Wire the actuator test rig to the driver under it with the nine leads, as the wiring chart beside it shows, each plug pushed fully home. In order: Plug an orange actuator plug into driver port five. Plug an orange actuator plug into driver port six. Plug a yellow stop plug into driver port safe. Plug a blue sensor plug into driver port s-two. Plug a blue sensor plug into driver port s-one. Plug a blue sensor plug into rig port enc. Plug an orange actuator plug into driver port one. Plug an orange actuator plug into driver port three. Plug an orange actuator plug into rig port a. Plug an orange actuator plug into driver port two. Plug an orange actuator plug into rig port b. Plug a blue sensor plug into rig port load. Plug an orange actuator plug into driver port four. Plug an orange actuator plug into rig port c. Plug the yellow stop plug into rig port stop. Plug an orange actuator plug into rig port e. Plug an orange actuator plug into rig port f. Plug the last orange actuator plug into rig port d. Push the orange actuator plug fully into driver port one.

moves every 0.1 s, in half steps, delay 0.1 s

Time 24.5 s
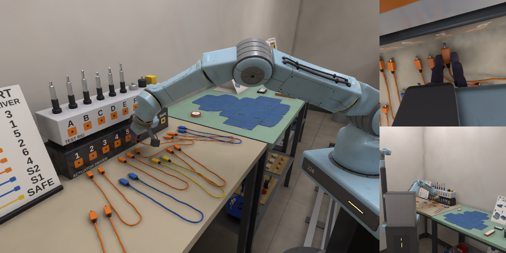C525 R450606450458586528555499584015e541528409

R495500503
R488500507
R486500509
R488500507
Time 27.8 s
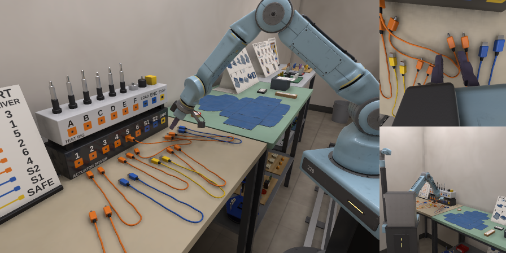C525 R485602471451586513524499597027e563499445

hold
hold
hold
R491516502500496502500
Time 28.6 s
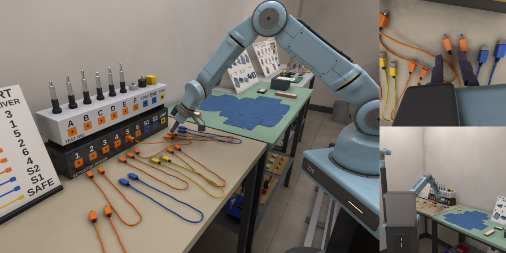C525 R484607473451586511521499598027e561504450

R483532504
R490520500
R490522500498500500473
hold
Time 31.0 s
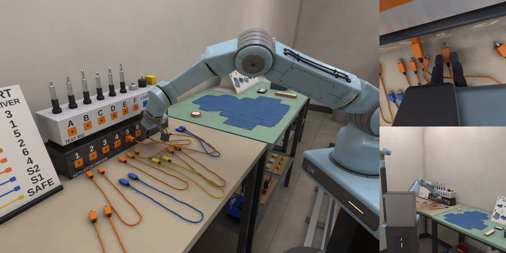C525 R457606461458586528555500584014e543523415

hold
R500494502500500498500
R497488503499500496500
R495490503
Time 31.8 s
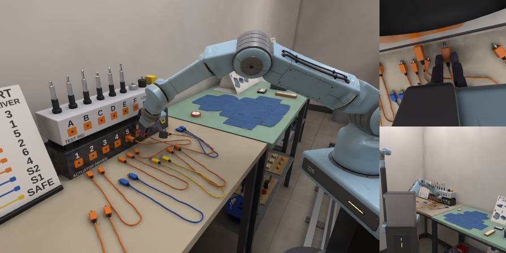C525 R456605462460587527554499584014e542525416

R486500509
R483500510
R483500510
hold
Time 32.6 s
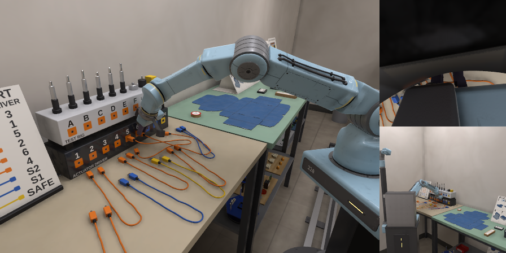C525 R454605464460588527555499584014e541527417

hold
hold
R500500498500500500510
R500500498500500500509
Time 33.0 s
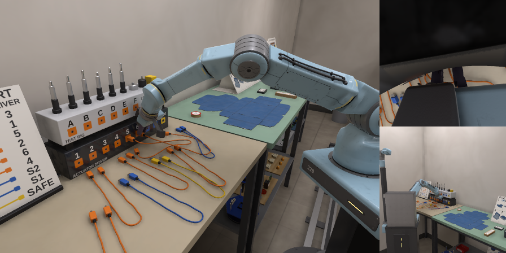C525 R454605464459587527555499584014e541527417

hold
hold
R503490497
R509476490
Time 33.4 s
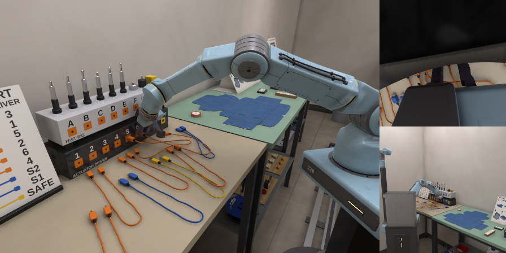C525 R454605463459587527555499584024e541527417

R522468476
R538472460
R552482444
R562496434
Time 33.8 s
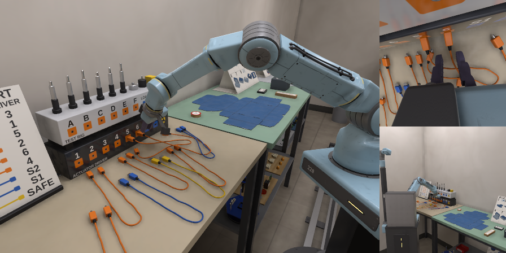C525 R460599456459587527555499584024e545519412

R568508429
R569512426501500502500
R566512427
R564510429
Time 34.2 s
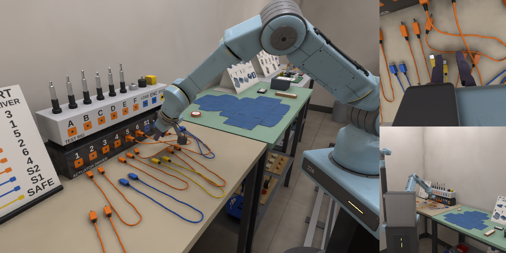C525 R475600441458586528554500584024e553507400

R558510437
R544508453
R528506469
R511502486
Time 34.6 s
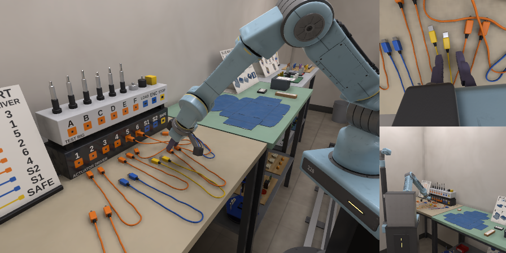C525 R486602429458586528554500584024e560502390

hold
hold
R491516504500502500500
R483534510500504500500
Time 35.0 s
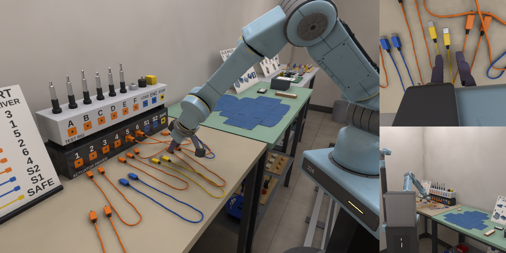C525 R487602428458586528555499584024e561501389

R478546515
R480546516500502500500
R482540514
R486530509
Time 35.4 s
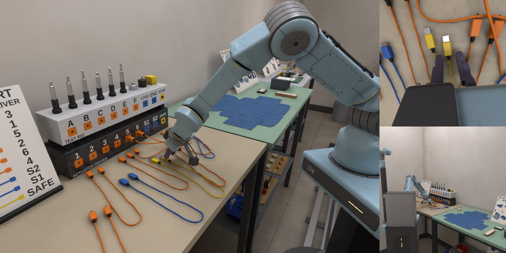C525 R482612431459586529557499582024e554509391

R492518506
R495508503
hold
hold
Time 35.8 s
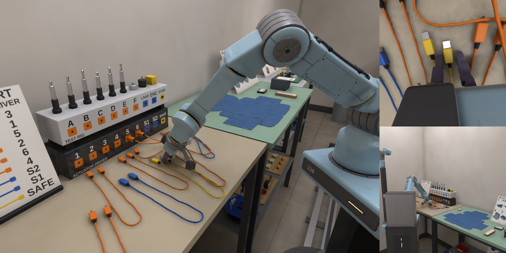C525 R480616432459586529557499583024e552512393

R500500500500502500476
hold
R500500500500500500500
hold
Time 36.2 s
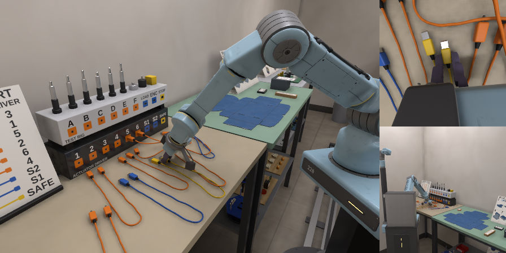C525 R480616432459586529557499582016e551513392

hold
hold
R502496499
R512478493
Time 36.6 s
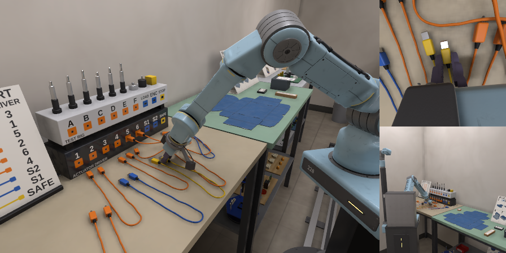C525 R480616432459586529557499582015e551513392

R521456490
R527436506
R530430530
R524446565500498500500
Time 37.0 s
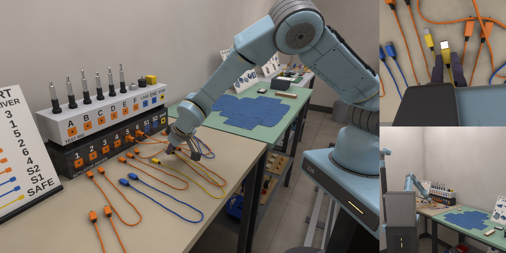C525 R484607432459586529557499582015e557505391

R514468591
R505484604
R501490603
R497500602500498500500
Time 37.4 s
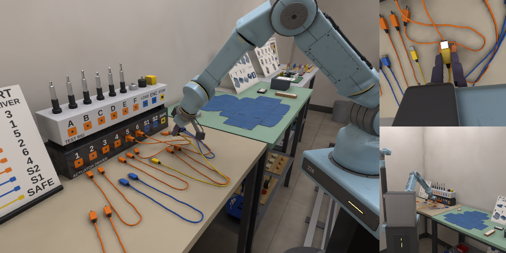C525 R488599449459586529556499583015e560497407

R495510601
R491518603
R487522600
R484526595498498500500
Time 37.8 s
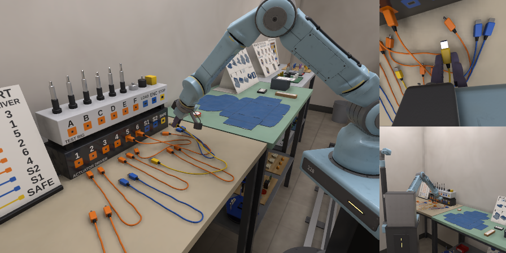C525 R486601475459587528555499583015e557500426

R481524590
R476520568
R472514541e482536523
R479508518501500502500e487524505
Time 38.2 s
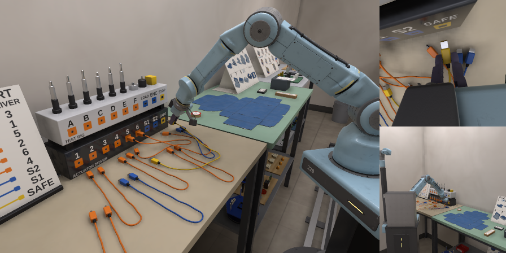C525 R481606492459587527555500584015e555508442

hold
R500498500
hold
hold
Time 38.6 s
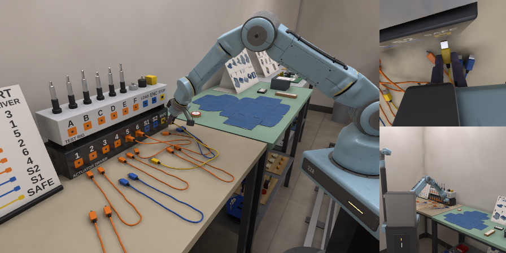C525 R480607493458586528555500584015e553511443

R495498503500500498500
R488498507
R486498509500500498500
R488500509
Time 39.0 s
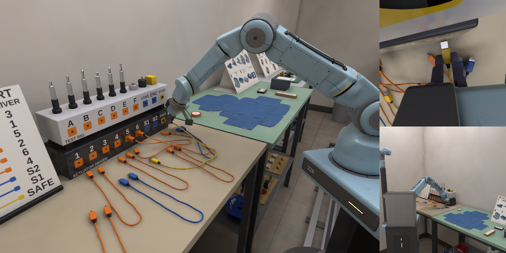C525 R478606494459587528555499584015e552512443

R486500509
R481500512
R483500512
R483500510
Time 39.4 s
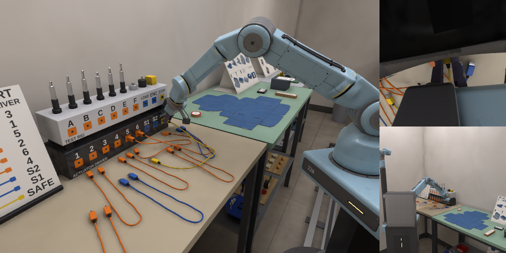C525 R476606496460587528555499583015e551515443

R485500511
R490500506
R495500503
R500500500
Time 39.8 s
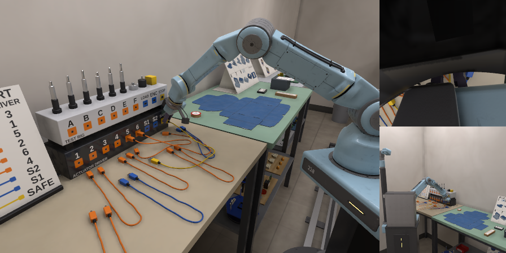C525 R475606496460587528555499584015e550516443

R500500498
hold
hold
R500500498500500500510
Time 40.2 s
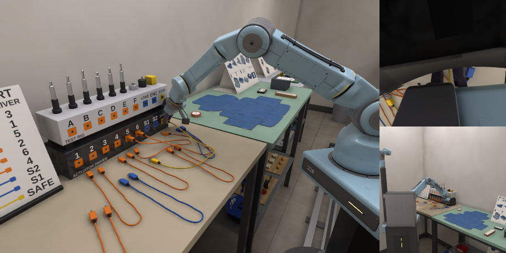C525 R475606496459587528555499584015e551516443

R500500498498500500509
hold
R501500502500500500500
R503492497
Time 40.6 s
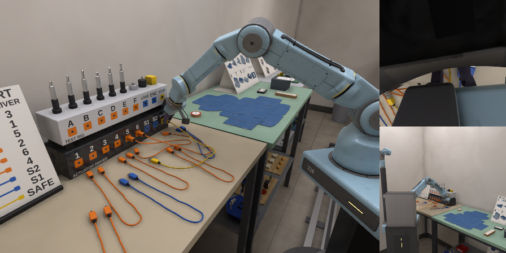C525 R475606496459587527555499584024e551516443

R507476489
R523468483500504500500
R541472481500510500500
R558486479500516500500
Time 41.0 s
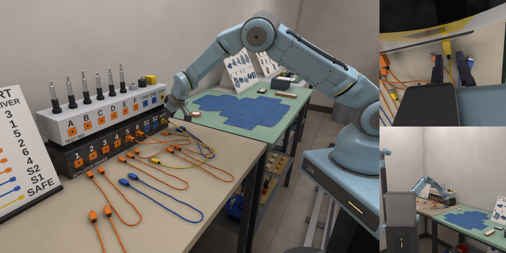C525 R479602493460587529557499582024e553511441

R567502477502522500500
R562510480502522500500
R549510485500518500500
R530508493500512500500
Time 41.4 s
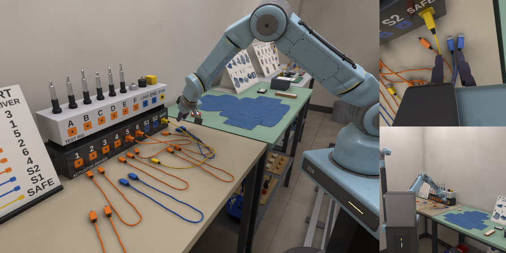C525 R491601489463586534567499574024e556503433

R513504497
hold
hold
hold
R502514519500494500500
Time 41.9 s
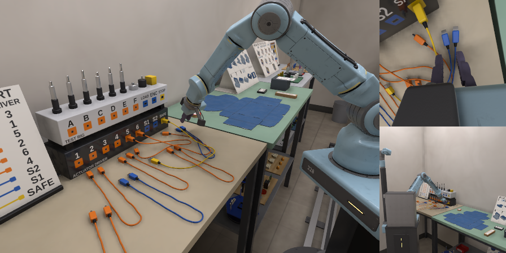C525 R495602488465586536571499571024e557502431

R505530540500488500500
R506540555498486500500
R501540549498486500500
R496534536500490500500
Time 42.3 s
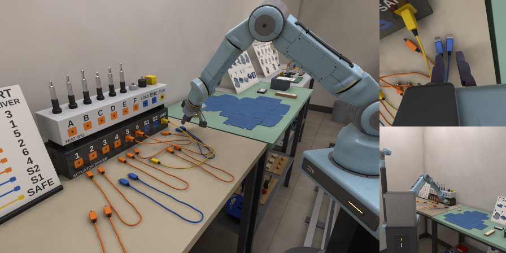C525 R495608495463587533566499575024e558505442

R494526519
R499514512
R507504512
R511504515
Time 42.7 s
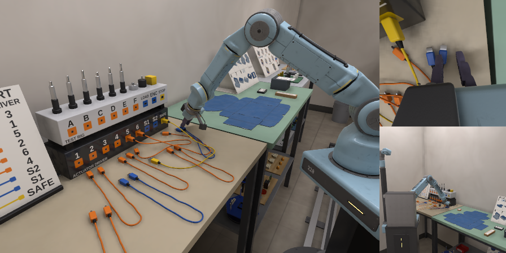C525 R495613500461587532562499578024e557509450

R511504515
R511502513500500500500
R510498509
R506492493
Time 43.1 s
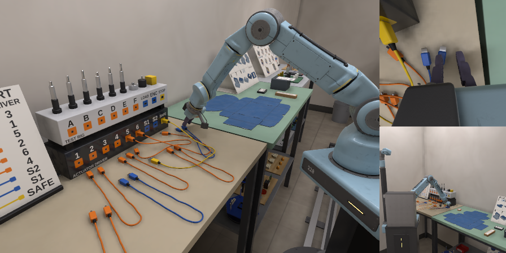C525 R497613503461586531562500578024e559508453

R496484472
R488480456
R483480451
R481482450
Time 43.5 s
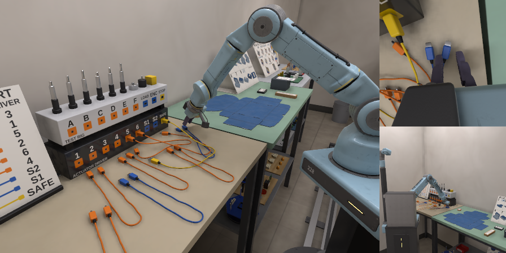C525 R496610499461587532562499578024e559506449

R483486457
R491492475
hold
R500500502
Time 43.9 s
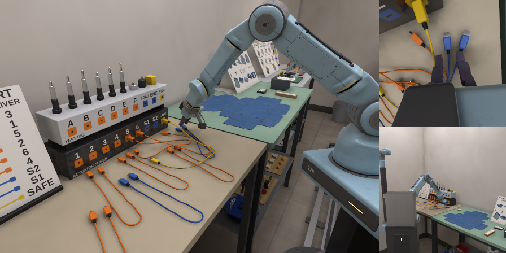C525 R493607490461587532562499578024e557504440

hold
R498502500500502500503
R495506503500508500500
R491510504500516500500
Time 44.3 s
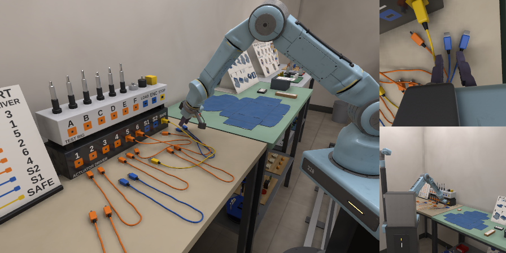C525 R493607490461587532563499578026e557504440

R488520507500520500500
R485526511500520500500
R484532515500516500500
R487532513
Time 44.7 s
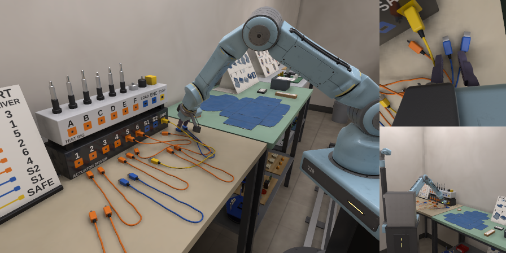C525 R490611492466587537573500569027e551510434

R492522508
R495520505500500500473
hold
hold
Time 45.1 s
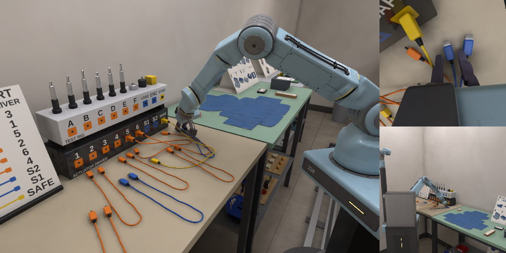C525 R489614493468586539575498566027e548515432

hold
R500508502498500501500
hold
R500504500
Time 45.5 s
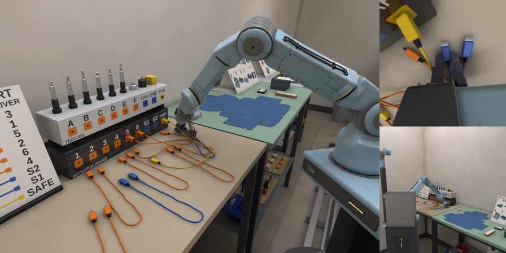C525 R489615494467586539575499566015e548516433

R506488493
R514464483
R525434473
R529420466
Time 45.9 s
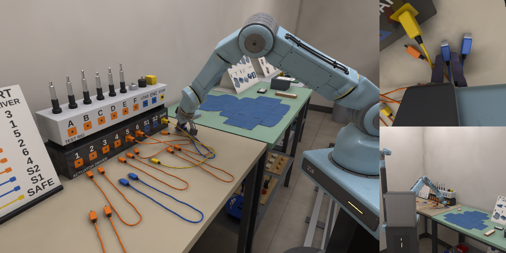C525 R490612492467586538575500566015e550512431

R527418461500498500500
R518422459500494500500
R485450460500482498500
R451484464500472498500
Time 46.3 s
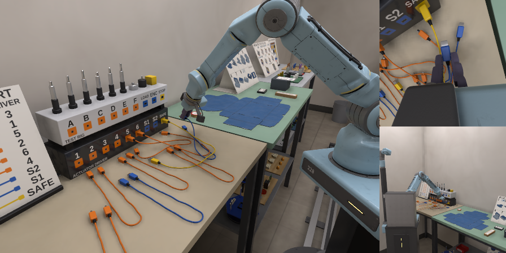C525 R495594484466586538574500567015e559498423

R430516474500468500500
R427536485500470500500
R437554504500480502500
R446566518
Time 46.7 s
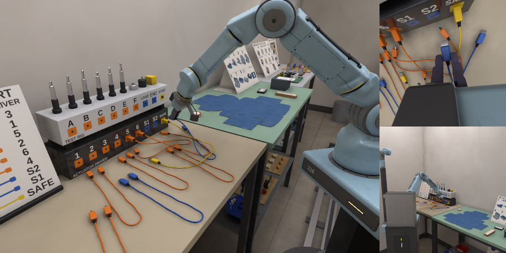C525 R485594478460586531560499580015e556501427

R457550525
R464528522500500500500
R480512516
R495504505
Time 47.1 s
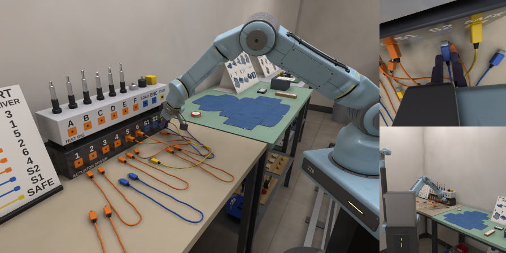C525 R472606482458586528555499584015e549514433

hold
hold
R500496500
R500492498498500500500
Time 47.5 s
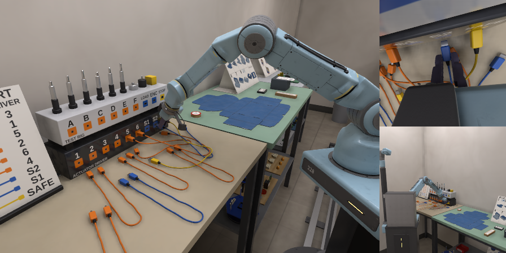C525 R472607483458586528555499584015e549514433

R498494500
R493498504
R490502506
R490502508
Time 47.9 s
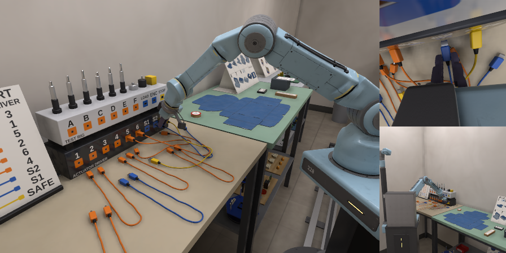C525 R471605483458587528555500584015e549514434

R488500509
R486500509
R484500509
R483500510
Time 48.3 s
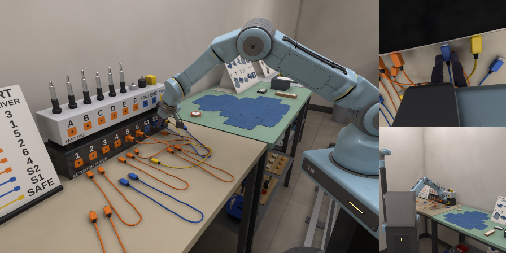C525 R470605484459587527555500583015e548517434

hold
hold
R496500501
R499500498
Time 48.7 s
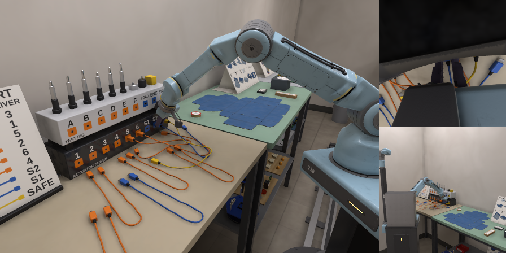C525 R469605485460587527555500583015e547518434

R500500498
hold
R500500498
hold
R500500498500498500510
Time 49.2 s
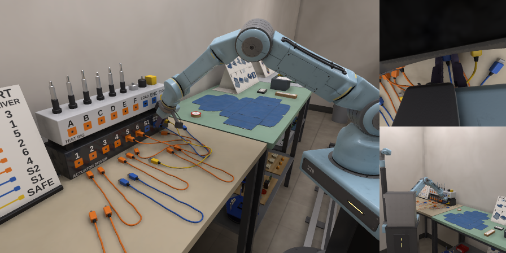C525 R469606485458587528555500584015e548517434

R500500498500498500509
hold
hold
R500498498
R506484493
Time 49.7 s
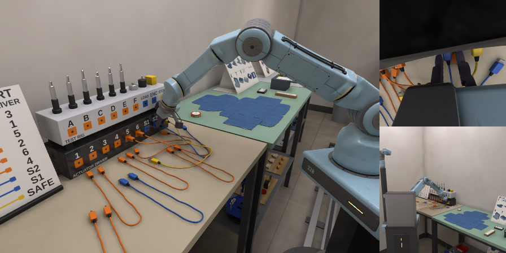C525 R469606484458587527554500584024e548517435

R510472482
R511468460
R507472434
R499486416
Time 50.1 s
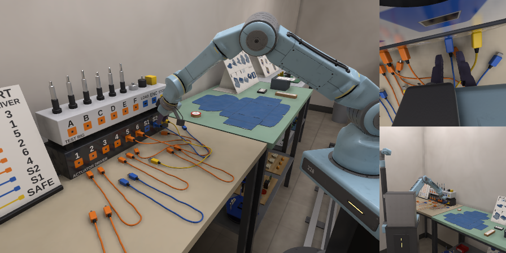C525 R470602481458587527554500584024e550511431

R492500404
R488506401
R489506397
R489506399500502500500e498512409
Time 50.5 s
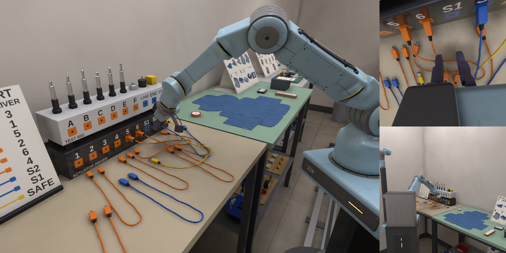C525 R469599460458587527554500584024e551509415

R489508399
R489508397
R489506399
R489506399
